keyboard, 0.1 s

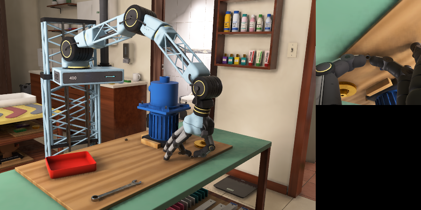R 141 417 1054, -13 98 15, -99 -12 -4, 6, tips 0 -17 158, 30 99 174, 0 13 160, -30 99 174. Base. Camera 1240, 0 21 98, 100 -2 0

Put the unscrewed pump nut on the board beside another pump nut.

> a1 r10 w1 q1 z7 thumb 0 -2 0 index 0 10 -6 middle 0 4 0 ring 0 10 -6
